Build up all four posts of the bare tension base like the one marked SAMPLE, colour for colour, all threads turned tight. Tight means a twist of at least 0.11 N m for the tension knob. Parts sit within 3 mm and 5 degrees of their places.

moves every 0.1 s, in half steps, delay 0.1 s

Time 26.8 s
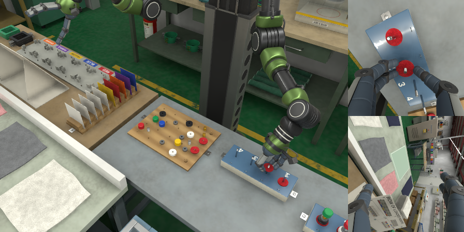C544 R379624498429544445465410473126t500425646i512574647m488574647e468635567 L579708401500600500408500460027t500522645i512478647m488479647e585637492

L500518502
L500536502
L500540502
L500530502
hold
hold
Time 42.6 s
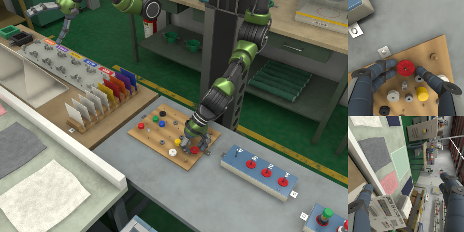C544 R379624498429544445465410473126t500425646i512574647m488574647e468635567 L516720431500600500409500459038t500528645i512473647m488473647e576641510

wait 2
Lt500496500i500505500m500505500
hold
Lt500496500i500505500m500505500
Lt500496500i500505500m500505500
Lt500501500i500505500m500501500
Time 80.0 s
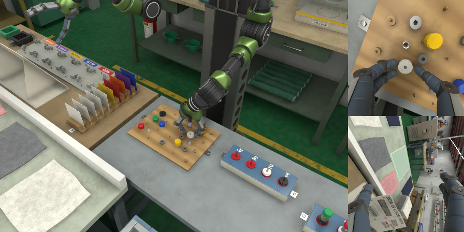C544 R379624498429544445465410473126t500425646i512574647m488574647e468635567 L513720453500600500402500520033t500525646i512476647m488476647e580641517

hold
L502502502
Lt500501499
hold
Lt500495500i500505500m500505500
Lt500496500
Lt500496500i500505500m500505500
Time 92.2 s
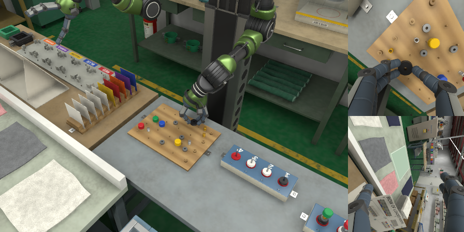C544 R379624498429544445465410473126t500425646i512574647m488574647e468635567 L520704451500600500401500487022t500520645i512481647m488481647e585641526

L605478406498470500500
L605478406500470500500
L603478406500472498500
L599482410500472498500
L590486418500476498500
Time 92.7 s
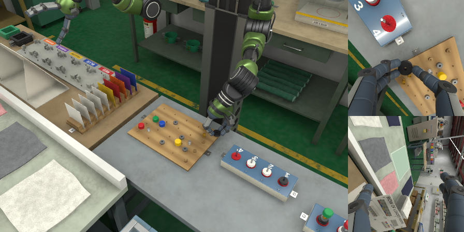C544 R379624498429544445465410473126t500425646i512574647m488574647e468635567 L541700432499600500406500467022t500520645i512481647m488481647e582641521

L577490429498482498500
L563494443
L547500460
L533504474
L520506485
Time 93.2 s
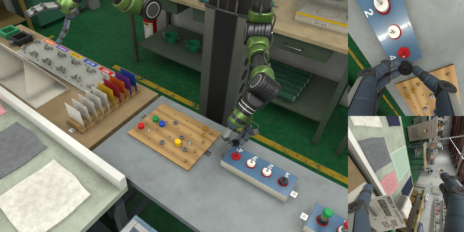C544 R379624498429544445465410473126t500425646i512574647m488574647e468635567 L553699421500600500408500460022t500520645i512481647m488481647e581641515

L511506491
L506504497
hold
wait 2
L502504502
L502510502
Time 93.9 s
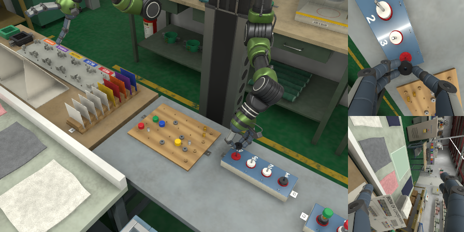C544 R379624498429544445465410473126t500425646i512574647m488574647e468635567 L555700420500600500408500460022t500520645i512481647m488481647e581641513

L502516502
L500522502
L500532502
L500542502
L502548502
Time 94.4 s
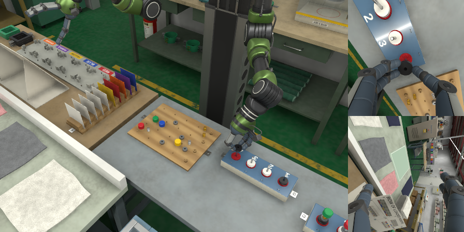C544 R379624498429544445465410473126t500425646i512574647m488574647e468635567 L555705420500600500408500460022t500520645i512481647m488481647e581641513

L502550502
L502540502
L500528502
hold
hold
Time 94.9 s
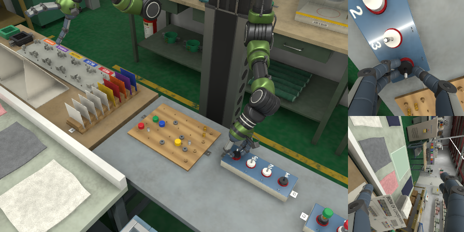C544 R379624498429544445465410473126t500425646i512574647m488574647e468635567 L555713420500600500408500460022t500520645i512482647m488481647e581641511

hold
hold
Lt500497500i500503499m500503499
Lt500500501i500501500m500501500
Lt500501500i500498500m500498500
Lt500502499i500497500m500497500
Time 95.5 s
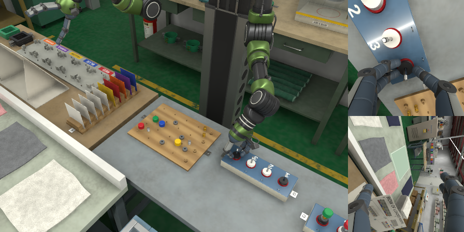C544 R379624498429544445465410473126t500425646i512574647m488574647e468635567 L555713420500600500408500460023t500522646i512481647m488481647e581641511

Lt500503499i500496500m500496500
hold
Lt500501500i500497500
Lm500499500
L502484500
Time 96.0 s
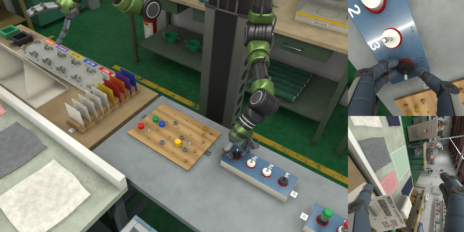C544 R379624498429544445465410473126t500425646i512574647m488574647e468635567 L555713420500600500408500460030t500524645i512477647m488477647e581641511

L502458500
L502428502
L500408502t500501500
L501410504
L500428502
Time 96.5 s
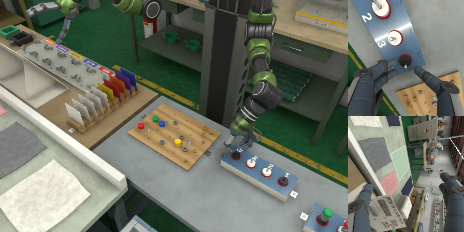C544 R379624498429544445465410473126t500425646i512574647m488574647e468635567 L555701420500600499408500460031t500525645i512476647m488477647e581641513

L502456502502500500500
L502478502
hold
L500496502
hold
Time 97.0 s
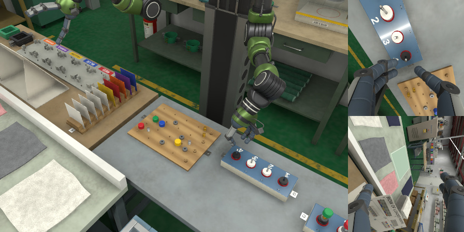C544 R379624498429544445465410473126t500425646i512574647m488574647e468635567 L555695420500600500408500460032t500525645i512476647m488477647e581641513

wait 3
Lt500502501i500498500m500497500
Lt500514504i500486503m500485503
Lt500531504i500473503m500472503
Lt500541500i500459500m500459500
Lt500536497i500463497m500463497
Lt500522496i500476496m500476496
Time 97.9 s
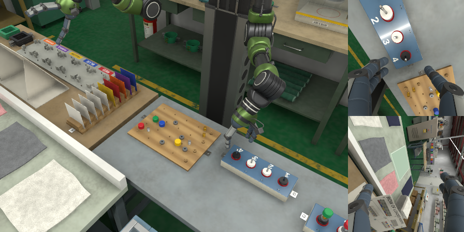C544 R379624498429544445465410473126t500425646i512574647m488574647e468635567 L555695420500600500408500460100t500560649i512443650m488443650e581641513

hold
hold
hold
L484502516t500492500i500508500m500508500
L464508535500502500500t500488500i500511500m500512500
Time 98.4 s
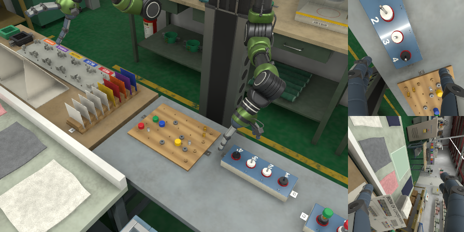C544 R379624498429544445465410473126t500425646i512574647m488574647e468635567 L554695420500600500408500460126t500573646i512429647m488428647e581641513

L437516559500512500500t500490499i500511499m500511499
L419524577500526500500t500491499i500510499m500510499
L409530589500536500500t500490500i500511500m500511500
L403532593500542502500t500489500i500512500m500512500
L401532594500546502500t500489500i500512500m500512500
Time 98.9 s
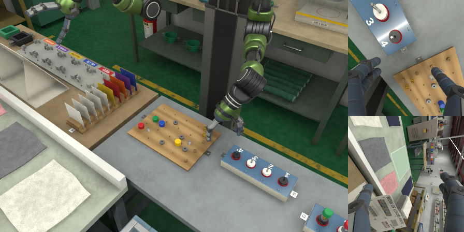C544 R379624498429544445465410473126t500425646i512574647m488574647e468635567 L541699432501600500404501473095t500557646i512445647m488446647e581641519

L401532592500548502500t500489499i500512496m500512496
L401532592500548502500t500489494i500512490m500512490
L403532593500548502500t500488489i500513485m500513485
L403532593500546502500t500487485i500511488m500511488
L403532591500546502500t500489489i500510493m500510493
